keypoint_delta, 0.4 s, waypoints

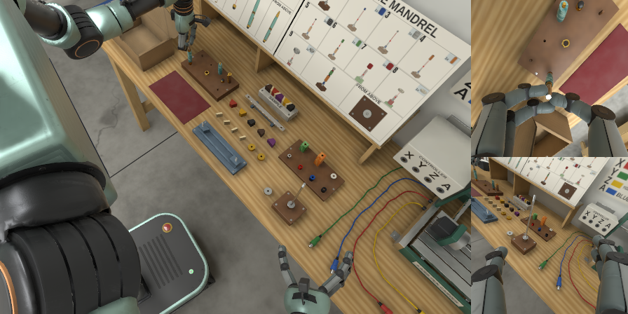R 208 732 116, 34 36 87, 90 -39 -19, 126, tips 0 -75 146, 12 74 147, -12 74 147. L -132 815 824, -3 100 3, -24 2 -97, 0, tips 0 9 130, 12 -10 132, -12 1 128. Base. Camera 927, 4 90 44, 100 -4 0

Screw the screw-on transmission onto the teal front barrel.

R500500500501500500500500499 L500506499501500501499499501t500488493i500520485m500505496 B500500500
